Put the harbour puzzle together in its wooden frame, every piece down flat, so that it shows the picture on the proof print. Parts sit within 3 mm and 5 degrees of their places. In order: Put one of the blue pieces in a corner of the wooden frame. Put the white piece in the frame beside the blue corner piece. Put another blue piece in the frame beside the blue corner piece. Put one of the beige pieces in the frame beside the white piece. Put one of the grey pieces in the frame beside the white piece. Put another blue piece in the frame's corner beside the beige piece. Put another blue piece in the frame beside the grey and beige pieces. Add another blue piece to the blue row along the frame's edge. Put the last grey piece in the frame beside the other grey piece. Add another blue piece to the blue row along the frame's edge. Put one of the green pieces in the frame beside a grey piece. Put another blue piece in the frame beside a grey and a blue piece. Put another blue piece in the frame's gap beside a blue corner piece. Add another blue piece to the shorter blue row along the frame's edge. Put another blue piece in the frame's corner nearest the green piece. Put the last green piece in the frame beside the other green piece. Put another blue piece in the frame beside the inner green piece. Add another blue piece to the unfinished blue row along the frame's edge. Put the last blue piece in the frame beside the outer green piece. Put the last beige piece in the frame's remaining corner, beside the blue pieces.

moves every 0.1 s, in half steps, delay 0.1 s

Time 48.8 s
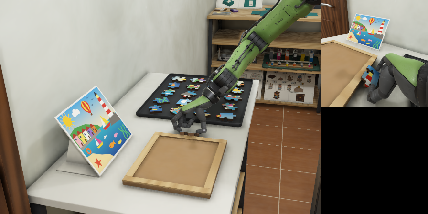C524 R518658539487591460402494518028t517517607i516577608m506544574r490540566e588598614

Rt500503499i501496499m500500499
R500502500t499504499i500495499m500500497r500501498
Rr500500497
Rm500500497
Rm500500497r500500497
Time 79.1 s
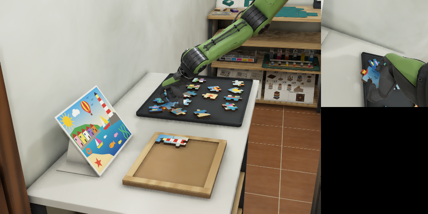C524 R501647576499600501430499571028t516518607i516576608m506545563r490543556e579572594

R476494512506480502500
R489496506
hold
hold
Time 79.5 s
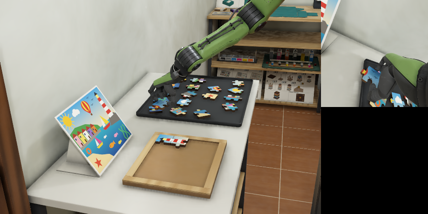C524 R496646578498600503422496562028t516518607i516576608m506545563r490543556e578571595

hold
R502500501 B500500504
B500500516
B500500533
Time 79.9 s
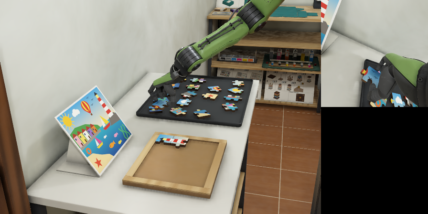C524 R496646576497600503421496561028t516518607i516576608m506545563r490543556e577571593

R500498496 B500500548
B500500559
R500500496 B500500565
R501500498500498500500t499508498 B500500566
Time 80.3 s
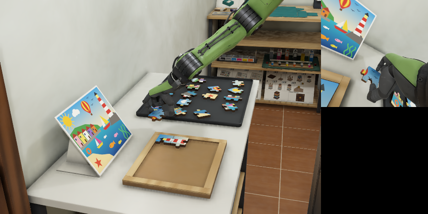C524 R493646546497600503411496546028t516518607i516576608m506545563r490543556e570571578

B500500562
B500500553
B500500540
B500500524
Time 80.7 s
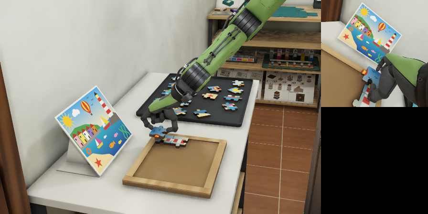C524 R495646518496600502405496530028t515518607i516576608m506545563r490543556e566571563

R501500503 B500500509
R500500504500502500500
hold
hold
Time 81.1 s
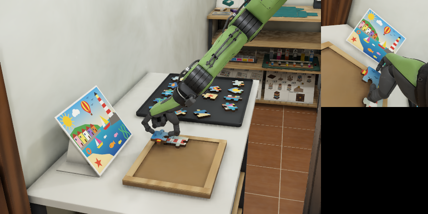C524 R495646516496600502405496530028t515518607i516576608m506545563r490543556e565571561

hold
R500516496494500500500
R498530495490500498500
R500528496492500499500
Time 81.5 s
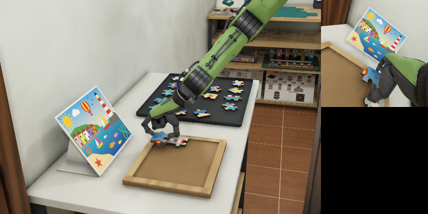C524 R495650516497600499405498530028t515518607i516576608m506545563r490543556e566572560

R499518497496500498500
R500510500
R500506500
R500504500
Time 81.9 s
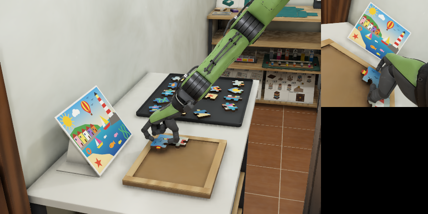C524 R495653515498600497405499530028t515518607i516576608m506545563r490543556e567573558

R500504500500500500500
R500506500
R500506500500500500500
R500504500
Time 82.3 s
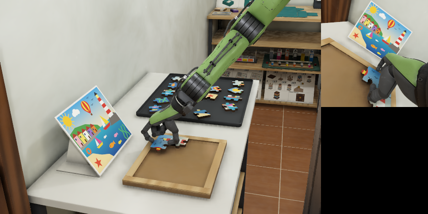C524 R495654515498600497405499530028t515518607i516576608m506545563r490543556e567573557

R500502500500498500500
R499502502
R501502503
hold
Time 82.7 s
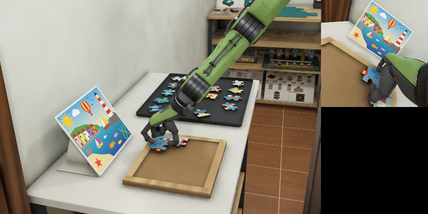C524 R494654515499600496404500529028t515518607i516576608m506545563r490543556e567573557

R500500500
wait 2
Rt500506498i501493498
Rt500502499i500498499
Rt500499500i500501500
Rt500498501i500502500
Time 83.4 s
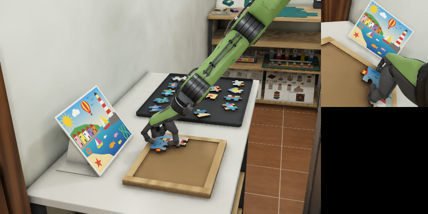C524 R494655515499600496404500529028t515518607i516577608m506545563r490543556e567573557

Rt500497501i500502501
Ri500502500m500499504r500499503
Rt500499500m500498507r500499505
Rm500498508r500499505
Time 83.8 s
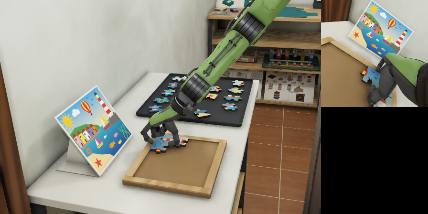C524 R494655515499600496404500529031t515515608i516579608m506544565r490543557e567573557

Rm500500506r500499505
Rm500501505r500499505
Rr500499504
Rm500500502r500499503
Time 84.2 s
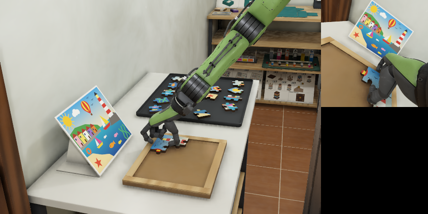C524 R494655515499600497404500529031t515515608i516579608m506544573r490541564e567573557

R500488500
R504476502501498503500
R517474511505490504500
R532480522507482503500
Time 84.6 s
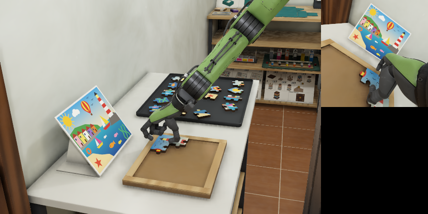C524 R496651516497600498404497526031t515515608i516579608m506543574r490540566e567572562

R541490526506480502500i500499500
R540500523503482499500
R525504512503488499500
hold
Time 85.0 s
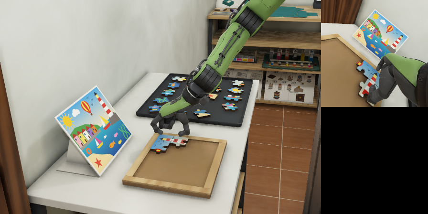C524 R503649521496600501401496514031t515515608i516578608m506543574r490540566e569570572

hold
hold
hold
R502500501
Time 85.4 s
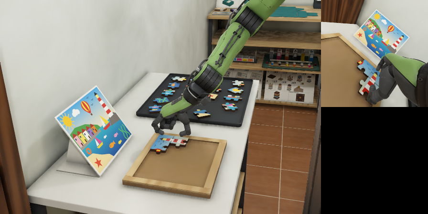C524 R503650521496600501401496513031t515515608i516578608m506543574r490540566e569570572

B500500498
B500500489
B500500476
B500500464
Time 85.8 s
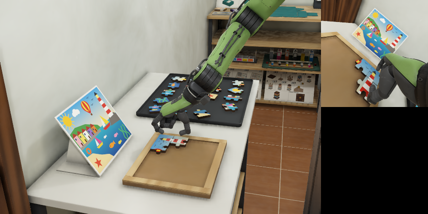C524 R503650527496600502401496517031t515515608i516578608m506543574r490540566e570570576

R500500504 B500500453
B500500444
B500500436
B500500430
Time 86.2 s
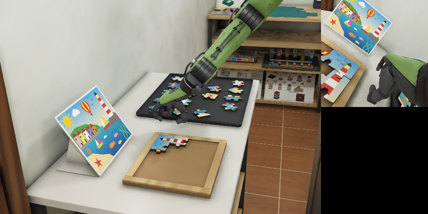C524 R502650554497600502406496533031t515515608i516578608m506543574r490540566e577570591

R500500500500502500500 B500500426
B500500424
B500500424
R502498501 B500500427
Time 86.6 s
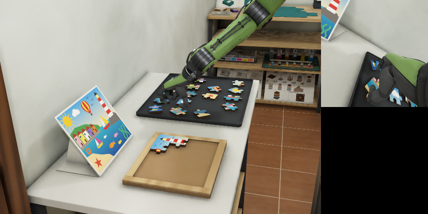C524 R508650590497600503416496554031t515515608i516578608m506543574r490540566e589570609

B500500431
B500500437
B500500446
B500500455
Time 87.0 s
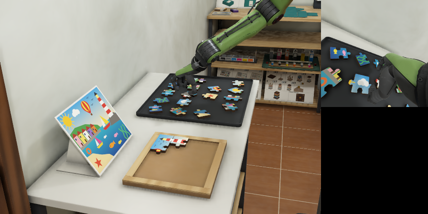C524 R521650619498600503428496569031t515515608i516578608m506543574r490540566e604570622

R498500499 B500500466
R499500497 B500500478
B500500490
R497498497500498500500
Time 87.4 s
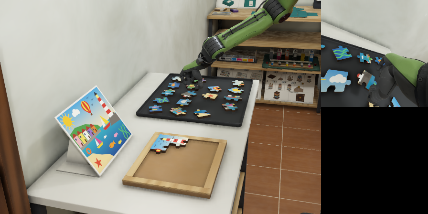C524 R526650629498600503433496574031t515515608i516578608m506543574r490540566e609570626

hold
hold
hold
R498516495498500499500t500498502i499502503
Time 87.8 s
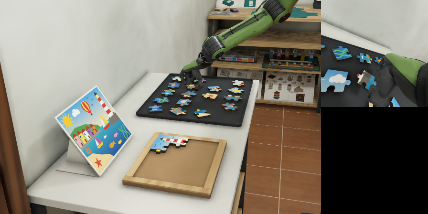C524 R526650629498600503433496574031t515515608i516578608m506543574r490540566e609570626

R497532492494498498500
R498534495
R498526499497500497500
R500518500
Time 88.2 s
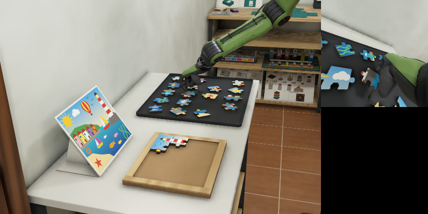C524 R525656628499600501432499573034t515513610i515580611m506543574r490540566e608573622

R500508500
R502502501
hold
R500500500
hold
R500500500t501504497i501496497
Rt501505497i501495497
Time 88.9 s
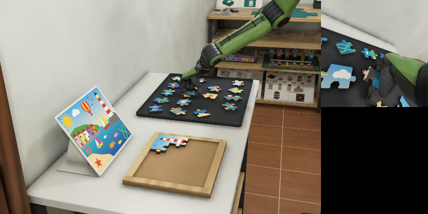C524 R525658628500600500432500574034t516513610i515580611m506543574r490540566e607574620

hold
Rt500503499i500497499
Rt500501499i500499499
Rt500504499i501496499m500500499r500500499
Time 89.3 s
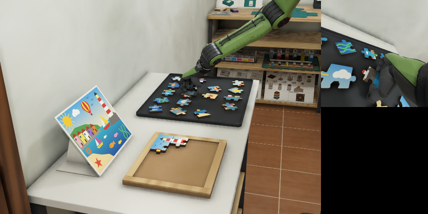C524 R526658628500600500432500574028t516517607i516576608m506543574r490540566e607574620

Rt500507499i501493498m500500497r500500497
Rt500509498i501491497
Rm500500497r500500497
Rm500500497r500500497
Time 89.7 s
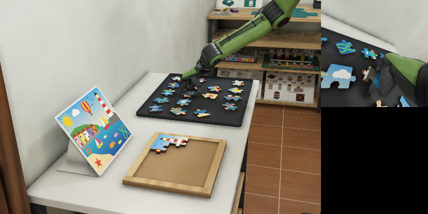C524 R526658628500600500432500574027t516518607i516576608m506544572r490540563e607574621

Rm500500497
Rm500500497r500500497
hold
Rm500500497r500501497
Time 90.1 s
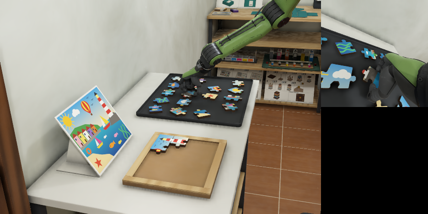C524 R526658628500600500432500574027t516518607i516576608m506544568r490540559e607574621

R501494498
R503486499502500501500m500500497r500501498
R502478501
R501472498503502503500m500501498r500501499
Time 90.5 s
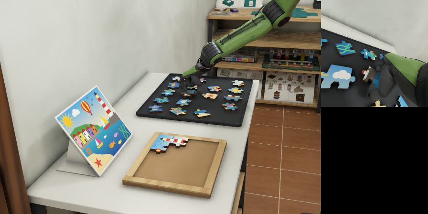C524 R526655628500600501432499574027t516518607i516576608m506544564r490542557e608573622

R497476492499514502500
R495482485497530501500
R494480478496542500500
R495478474496550500500
